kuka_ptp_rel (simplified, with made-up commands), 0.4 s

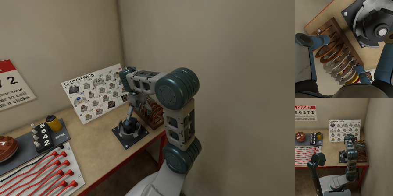R joints 74 -79 7 109 32 61 -34, 445 -238 1015, 2 -26 -97, 98 18 -2, 95, tips 0 -56 158, 124 0 138, 0 59 158, -125 0 138. Torso joints 585. Base. Camera 3 107 1567, 57 -51 -64, -66 -75 0

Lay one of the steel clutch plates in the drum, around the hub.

PTP_REL {A1 -2.40, A2 1.61, A3 1.16, A4 -0.81, A5 9.40, A6 -2.20, A7 -4.39}
GRIP(64.8)
SET_thumb({thumb_x 0.0, thumb_y 7.4, thumb_z 0.0})
SET_middle({middle_x 0.0, middle_y -14.3, middle_z 0.0})
